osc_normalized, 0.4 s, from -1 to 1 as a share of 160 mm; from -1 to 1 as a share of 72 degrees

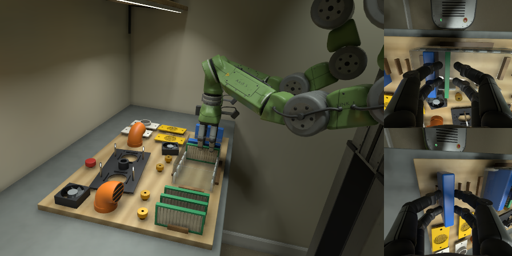R 410 -254 72, 0 34 -94, 1 94 34, 18, tips 18 -17 146, 18 16 146, -18 16 146, -18 -18 146. L 400 -53 89, -2 0 -100, 2 100 0, 20, tips 18 18 146, 18 -18 147, -18 -19 147, -18 18 146. Base. Camera 352 730 473, 12 -91 -39, -98 -17 10

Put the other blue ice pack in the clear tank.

[0.016, 0.079, 0.253, -0.004, 0.000, 0.000, 0.95, 0.000, 0.000, 0.000, 0.000, 0.000, 0.000, 0.000, 0.000, 0.000, 0.000, 0.000, 0.000, 0.004, 0.143, 0.116, 0.000, 0.000, 0.000, 0.68, 0.000, 0.000, 0.000, 0.000, 0.007, -0.003, 0.000, 0.009, -0.003, 0.000, 0.000, 0.000, 0.000, 0.000, 0.000]
